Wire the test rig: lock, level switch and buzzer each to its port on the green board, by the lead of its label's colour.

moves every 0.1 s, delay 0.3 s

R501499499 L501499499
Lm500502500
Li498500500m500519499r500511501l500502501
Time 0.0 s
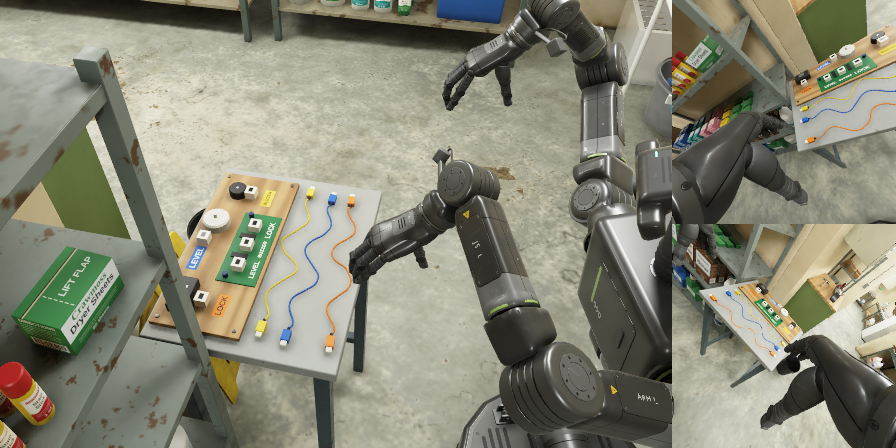C547 R570675498500600500400500494096t515488623i521606624m504606625r487607622l472604602e643678532 L522699413500600500600500506096t515512623i521394624m504394625r487393622l472396602e566670339

Li496500500m500544485r500542494l502524507
Li495500500m502555462r502563467l506554496
Lm502540457r503550448l507561468
Li498500500m502517469l505538455
Ll501511465
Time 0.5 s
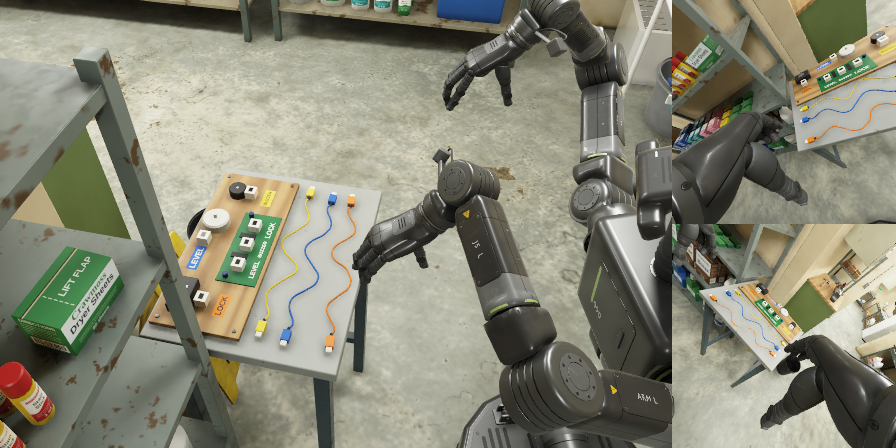C547 R570675498500600500400500494096t515488623i521606624m504606625r487607622l472604602e642678532 L522699413500600500600500506076t515512623i517395624m505448599r488450602l476438605e566670339

Lm500501494l500500486
Lm500500496r500500495l501500495
Rm500498500 Ll501499497
Ri498500500m500481499r500489501l500498501 Ll500499497
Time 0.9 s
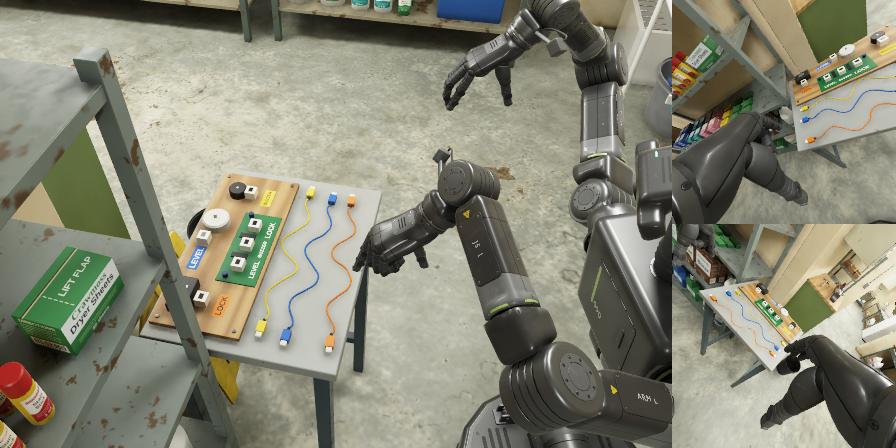C547 R570675498500600500400500494096t515488623i521606624m504606625r487607622l472604602e643678532 L522699413500600500600500506072t515512623i515395624m506456577r490460571l478462563e566670339

Ri496500500m500456485r500458494l502476507 Ll500499499
Ri495500500m502445462r502437467l506446496
Rm502460456r503450448l507439468
Ri498500500l505462455
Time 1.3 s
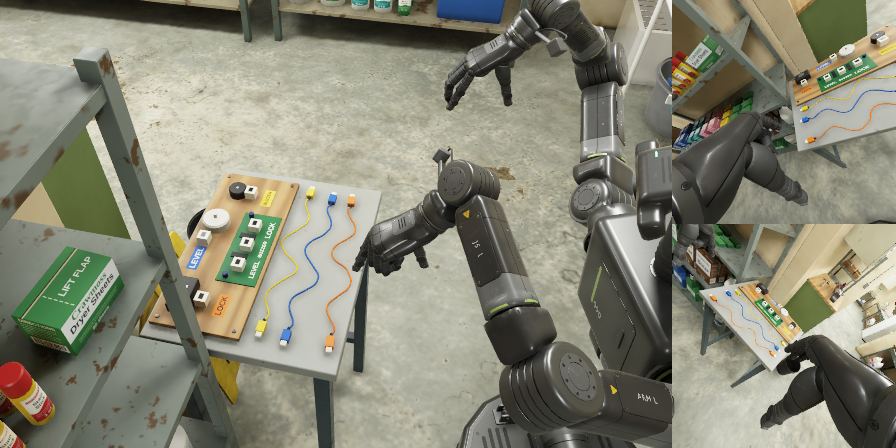C547 R570675498500600500400500494086t515488623i518605624m504572617r487576620l473589608e643678532 L522699413500600500600500506072t515512623i515394624m506456575r490460566l479461560e566670339

Rl501489465
Rm500499494l500500486
Rm500500495r500501495l501500495
R501495499l501501497 L501495499e497504503
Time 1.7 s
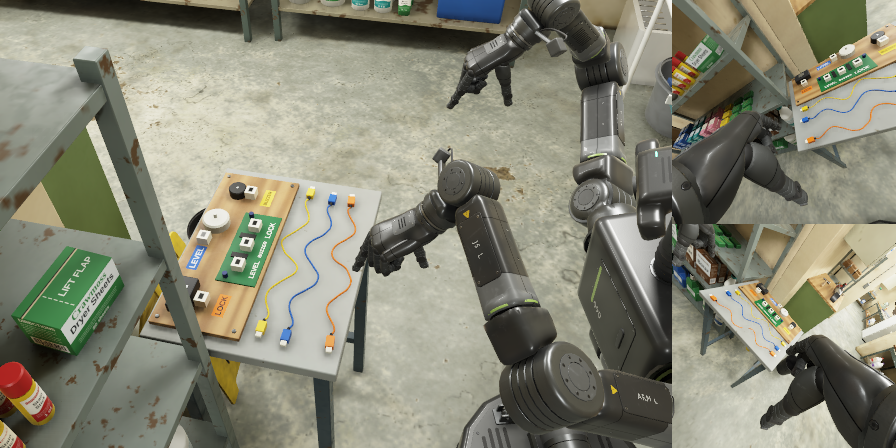C547 R570675498500600500400500494071t515488623i516605624m506544579r490540571l479538566e643678532 L522699413500600500600500506072t515512623i515394624m506456575r490460566l479461560e566670339

R503488499500500501500l500501497e503490500 L502487499500500501500e494507505
R503479498r500500499l500501499e505481500 L503479499e494506508
R503474498e506474499 L503474499e496503511
R502473499e505471498 L501474499e498500512
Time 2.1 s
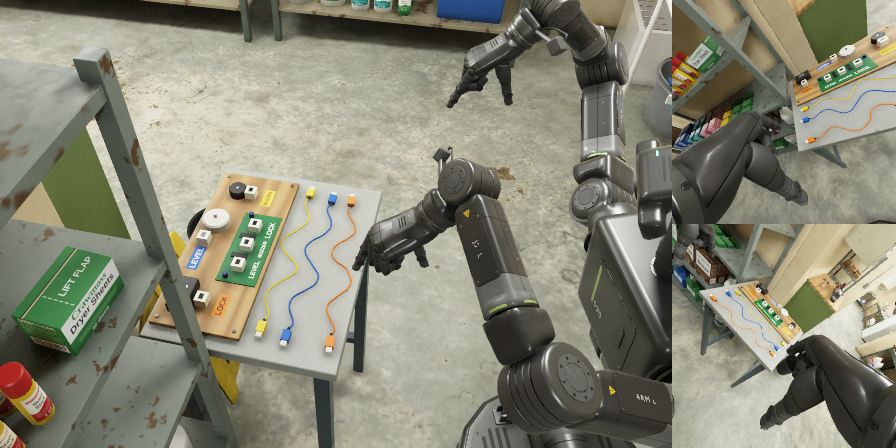C547 R570673498500600500400500494072t515488623i515605624m506544574r490541567l479539560e643676531 L522697413500600500600500506072t515512623i515394624m506456575r490460566l479461560e565671340

R500477499e504475500 L500478499e499497511
R498479499e503476500 L499480499e500498511
R498483499e502479501 L498484499e499502511
R498489499500500499500e501485503 L498491499e498507511
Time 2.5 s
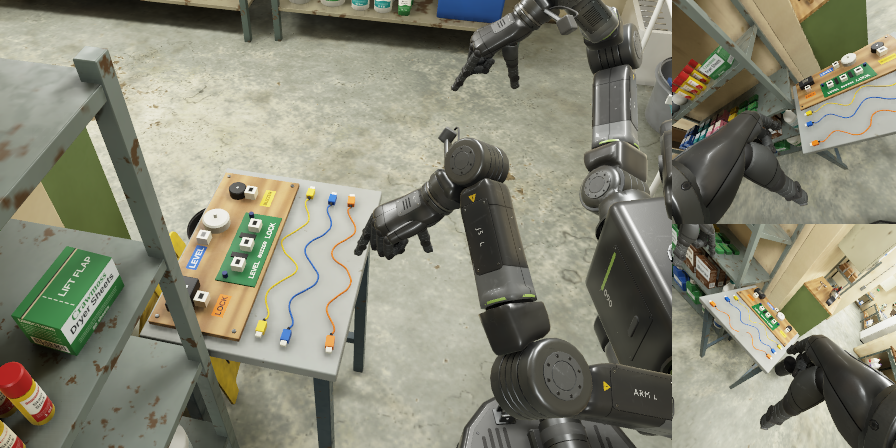C547 R571662498499600500400499494072t515488623i515605624m506544574r490540566l479539560e646664531 L522686413499600500600501506072t515512623i515394624m506456575r490460566l479461560e564671344

R498497498 L499499499500500499500e498510508
Le499506504
hold
hold
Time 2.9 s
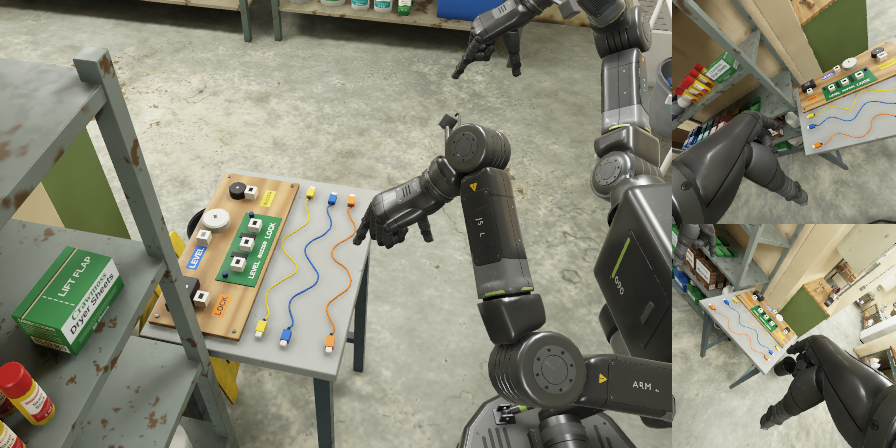C547 R570658498500600500400500494072t515488623i515606624m506544574r490540566l479539560e646657531 L522682413500600500600500506072t515512623i515394624m506456575r490460566l479461560e563673348

hold
R501498499 B503498498
B510493492
B521486484
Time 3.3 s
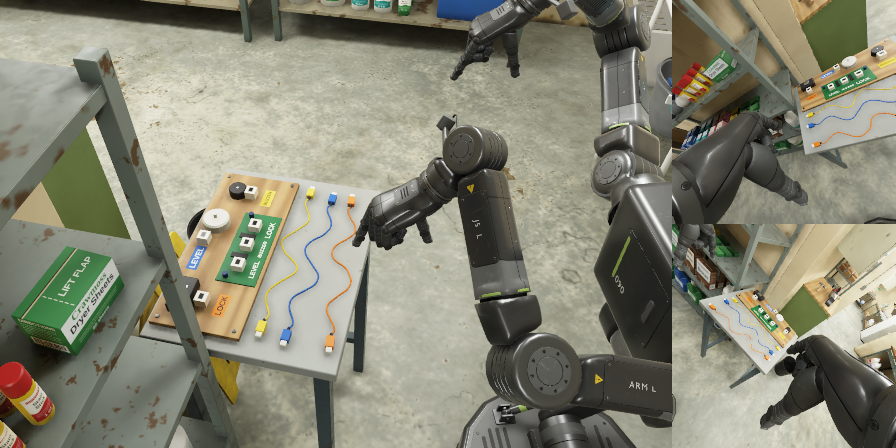C547 R570658498500600500400500494072t515488623i515606624m506544574r490540566l479539560e646657531 L521682413501600500600499506072t515512623i515394624m506456575r490460566l479461560e563674348

B532479476
B541473469
B547469464
B551465461
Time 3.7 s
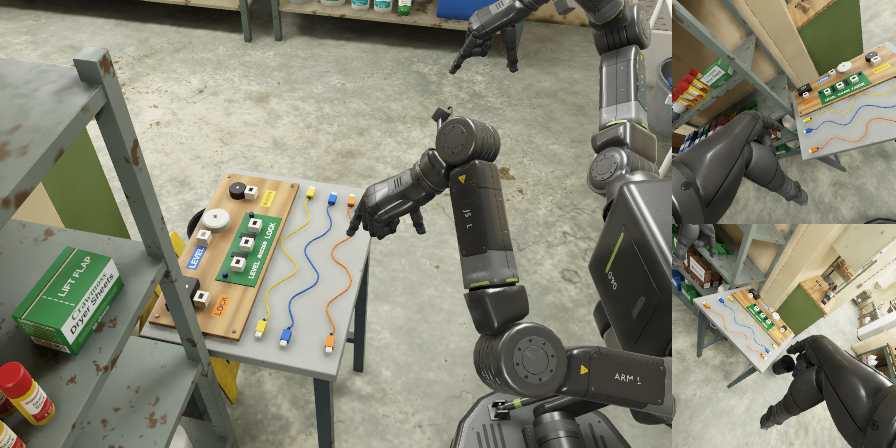C547 R567658505500600500400500498072t515488623i515606624m506544574r490540566l479539560e643658536 L515682423500600500600500502072t515512623i515394624m506456575r490460566l479461560e552673357

B553464459
B551465460
B548467463
B543471467
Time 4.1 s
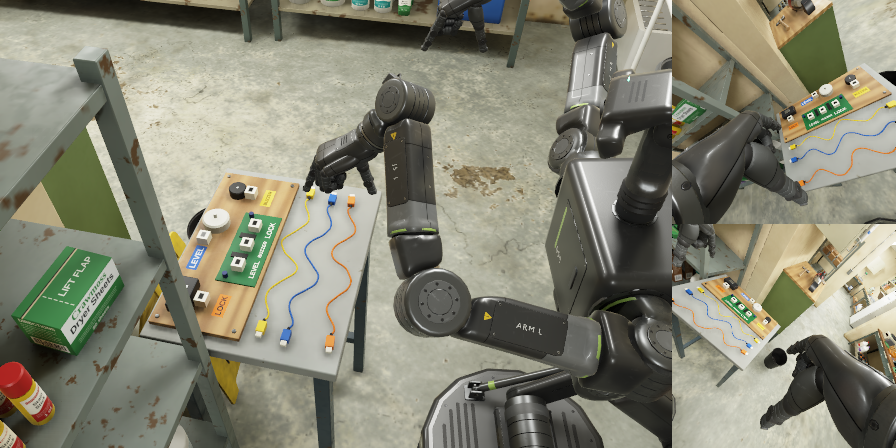C547 R556658528500600500400500510072t515488623i515606624m506544574r490540566l479539560e637658549 L495682452500600500600499490072t515512623i515394624m506456575r490460566l479461560e526673381

B535477473
B525484480
B514491489
hold
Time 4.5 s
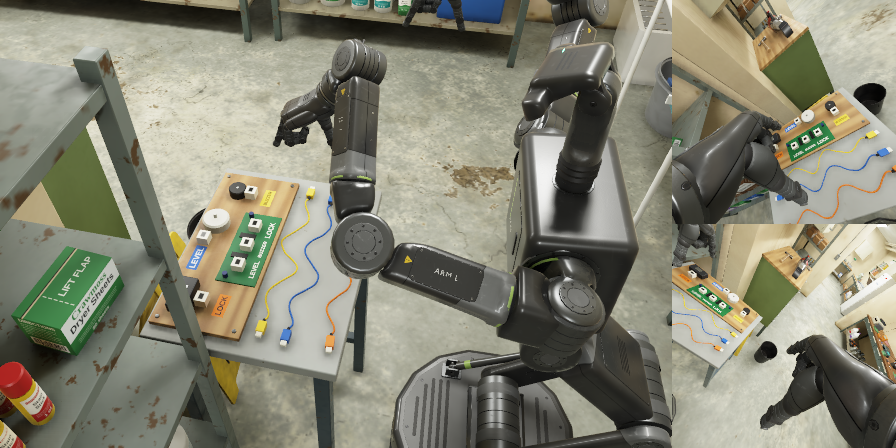C547 R549659550500600499402501520072t515488623i515606624m506544574r490540566l479539560e633657561 L480683481501600499598499480072t515512623i515394624m506456575r490460566l479461560e505673405

hold
hold
hold
hold
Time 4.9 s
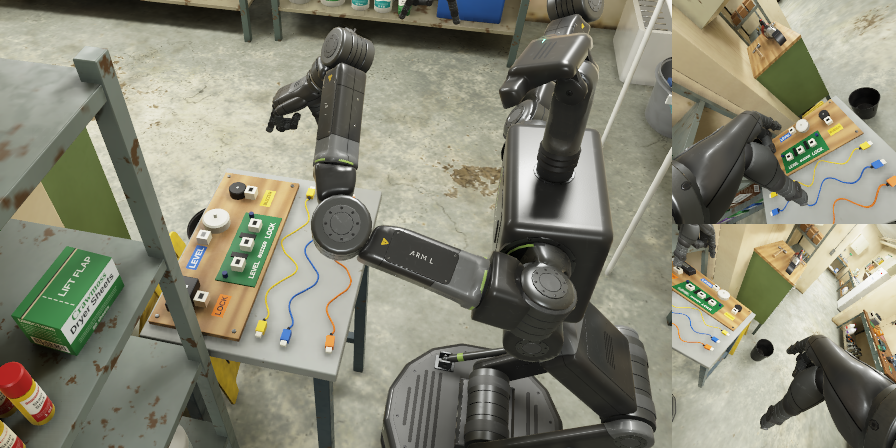C547 R550658551500600500402500521072t515488623i515606624m506544574r490540566l479539560e632657563 L480682483500600500598500479072t515512623i515394624m506456575r490460566l479461560e501673409

hold
hold
hold
hold
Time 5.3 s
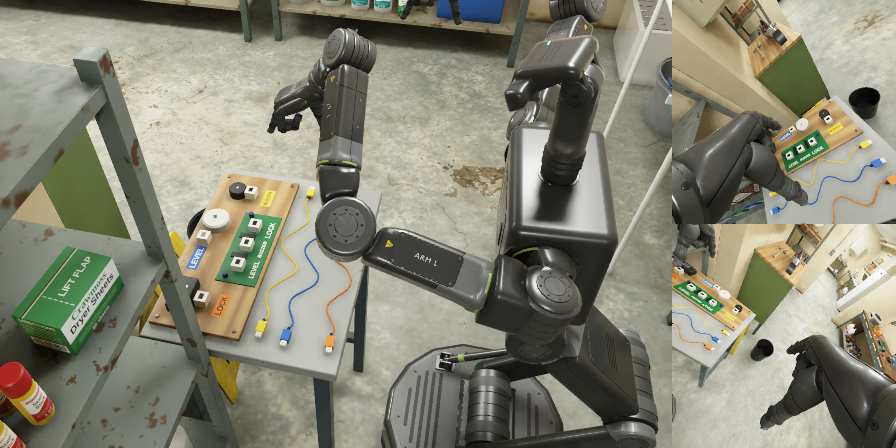C547 R549658552500600499402500521072t515488623i515606624m506544574r490540566l479539560e632658563 L479682484501600499598499479072t515512623i515394624m506456575r490460566l479461560e502673410

hold
L504508501502500500500t500498501i500502501e499500498
L509518503504499499500t500493502i500507502e497503493
L516531505508499499500t500488501i500512501e494508485
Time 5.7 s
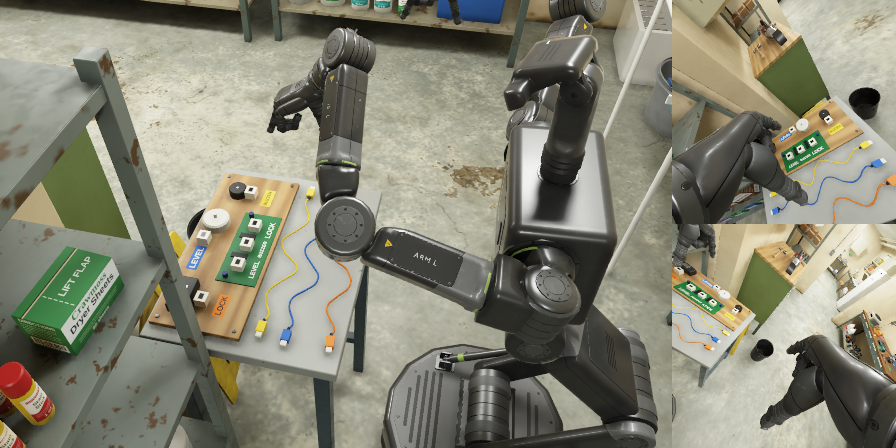C547 R549658552500600500402500521072t515488623i515606624m506544574r490540566l479539560e632657563 L480682484500600500598500479072t515512623i515394624m506456575r490460566l479461560e501673410

L521542506513498498500t500487501i500512501e492511478
L525548506517498497500i500508499e492514475
L526551506519497496500i499509499e492529478
L527553507521497496500i499510499e493545482
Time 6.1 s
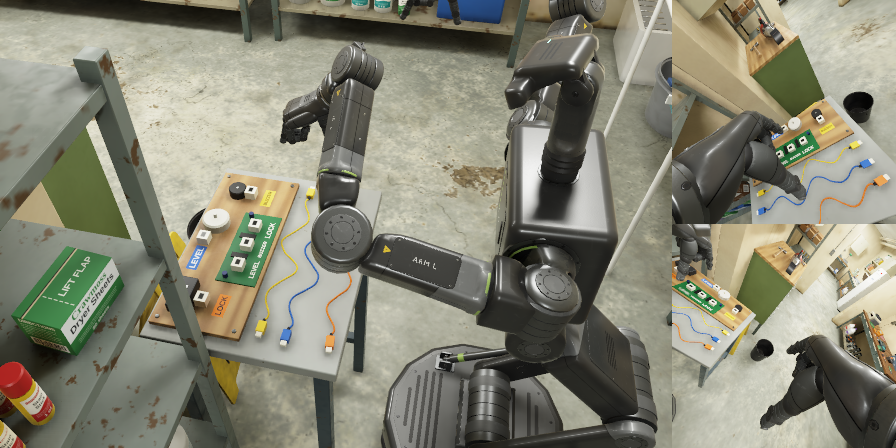C547 R549658552500600499402500521072t515488623i515606624m506544574r490540566l479539560e632657563 L486695487501599511598501480055t515502624i515408626m506456575r490460566l479461560e499676403

L526554508521497496500t500498498i500512500e496552486
L524554510520497496500t500493499i501511500e500552489
L523555511518498496500t500490499i500505500
L518553513512498497500t500489500i500503500
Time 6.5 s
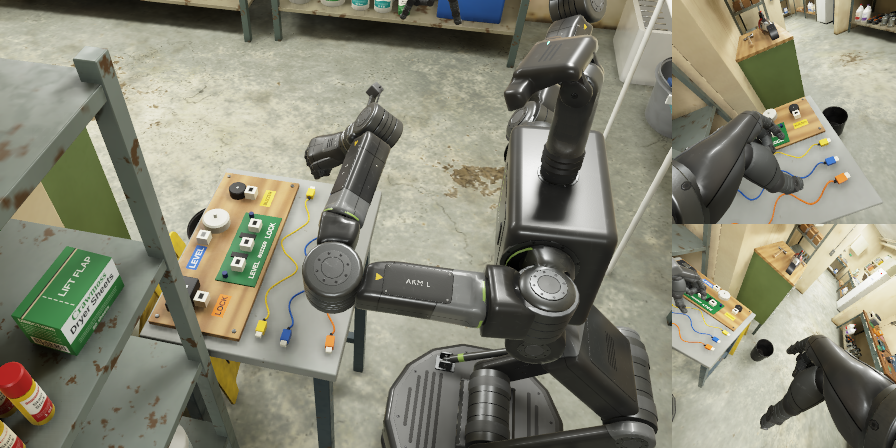C547 R549658552500600500402500521072t515488623i515606624m506544574r490540566l479539560e632658563 L497717491505592539599501485043t515496625i515420625m506456575r490460566l479461560e496693395

L513551514508499499500t500499500
L507539513t500489499i501514498m500500498r500499499l500500499e508525507
L503527509t500499500i500501500m500500499r500499500e505513507
L500512504t500496500
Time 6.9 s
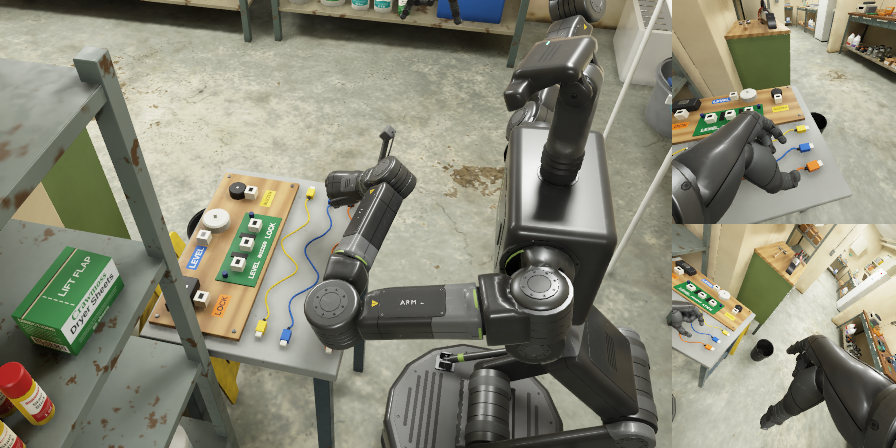C547 R549658552500600500402500521072t515488623i515606624m506544574r490540566l479539560e632657563 L505739498507582556599500487029t515485624i515426625m506456575r490460566l479461560e499713394

Lt500499501m500500501
L499499499t500498500
hold
hold
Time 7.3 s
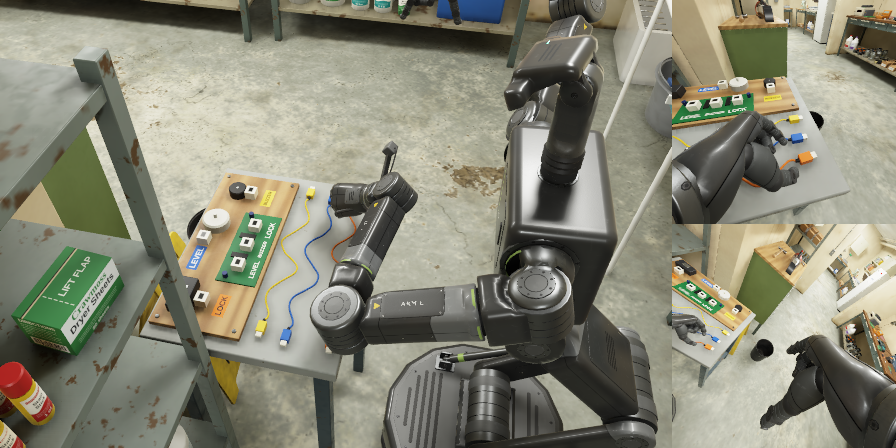C547 R549658552500600500402500521072t515488623i515606624m506544574r490540566l479539560e632657563 L506747500507582557599500487025t515481624i515427625m506456574r490459566l479461559e501717395

hold
L499498498
hold
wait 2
L500505504t500498500i500502500
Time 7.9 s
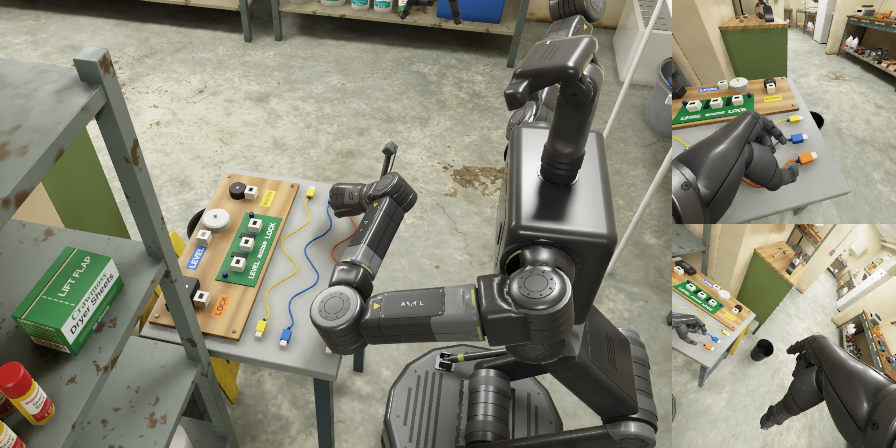C547 R549658552500600500402500521072t515488623i515606624m506544574r490540566l479539560e632657563 L506746500507582557599500487023t515480624i515427625m506456574r490459566l479461559e500716395

L501511509500499500500t500495500i500504500
L502518513i500504500
L502521515t500498500i500502500
L501520513t500494499i500506499m500500498r500500498l500500499
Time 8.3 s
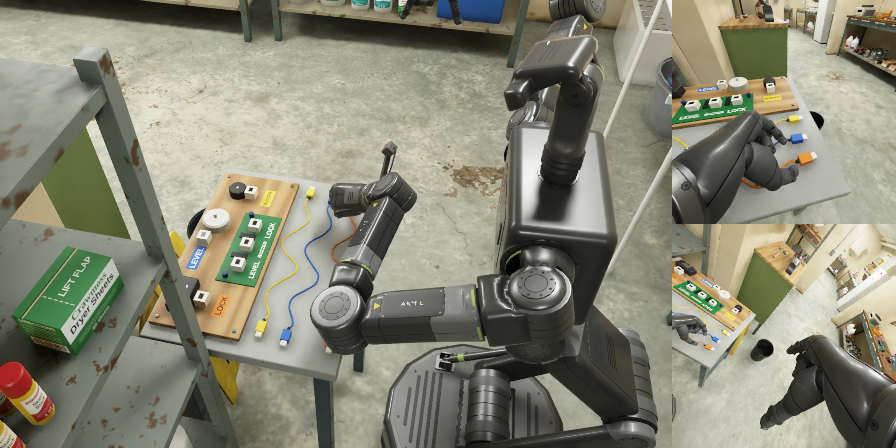C547 R549658552500600500402500521072t515488623i515606624m506544574r490540566l479539560e632657563 L506749502507582557599500488021t515478624i515428625m506456574r490459566l479461559e501718397

L501516509t500497500i500504500m500500501r500501500l500500501e504506509
L500509504t500497500i500504500m500500501l500500501
Lt500498501i500503501r500500501
Lt499498500i500504500
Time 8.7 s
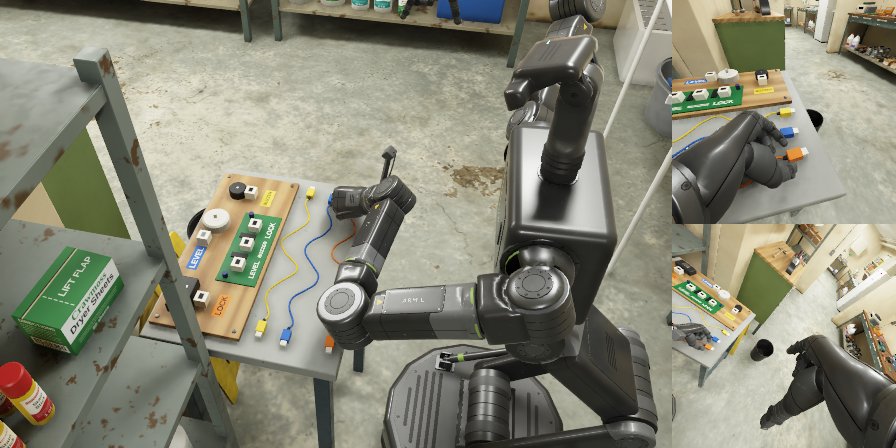C547 R549658552500600500402500521072t515488623i515606624m506544574r490540566l479539560e632657563 L506757508506582557599500488012t516472624i516434625m506457574r490460566l479461559e504722402

Lt499497500i500505500
Lt499495500i500506500
L499499499i500505500
L499491499t499495500i501506500
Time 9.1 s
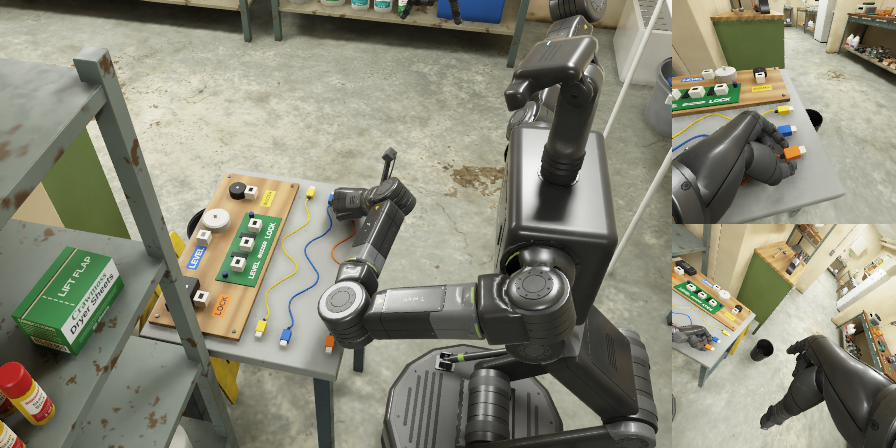C547 R549658552500600500402500521072t515488623i515606624m506544574r490540566l479539560e632657563 L507757508507582557599500488009t516471624i516438626m506457574r490460566l479461560e504722402

L498481499499501501500t499496499i501505499m500500499
L495468497495507508500t500492497i501509496m500500497r500500497l500500498
L491462495489515516500i501508497l501500497e488459501
L485465493485519521500t501494498i501505498m500500497r500500497e487452497
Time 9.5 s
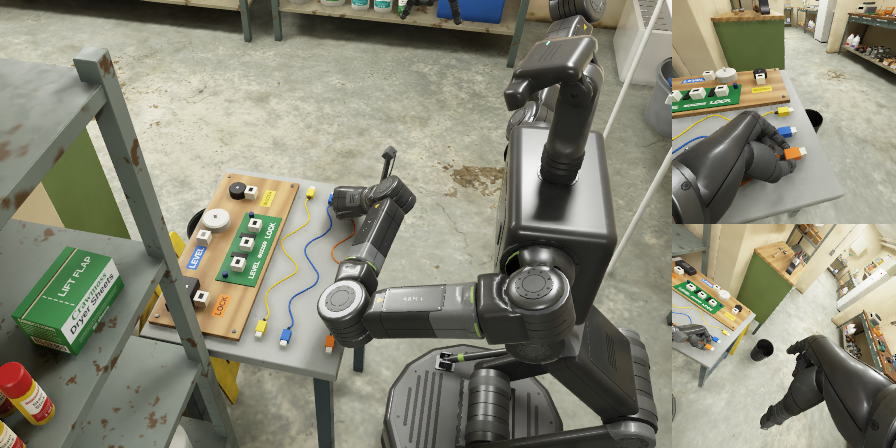C547 R549658552500600500402500521072t515488623i515606624m506544574r490540566l479539560e632657563 L506753508506583556599502487006t515469625i516441626m506456574r490460566l479461560e503720403

L480473491484521523500m500500497r500500497l501499497e489455493
L477482489484521523500m500500497e492462489
L475487488484521523500m500500497r500500497l500500498e494466487
L476491488484522524500m500500497r499499498l500500498e496469486
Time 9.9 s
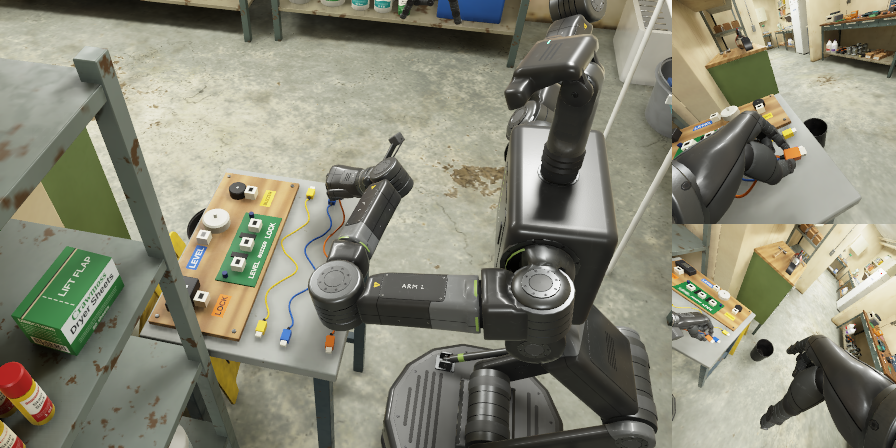C547 R549658552500600500402500521072t515488623i515606624m506544574r490540566l479539560e632657563 L500741505494592539590522461005t515469624i516441626m506456571r490460562l479461557e498703401

L477494488484522524500t501493498i500506498e498472487
L477495488484521524500t501494498m500500498r500499499l500499499e499473487
L477496487484521523500r500499499l500499499
L477497487484521523500i501506498
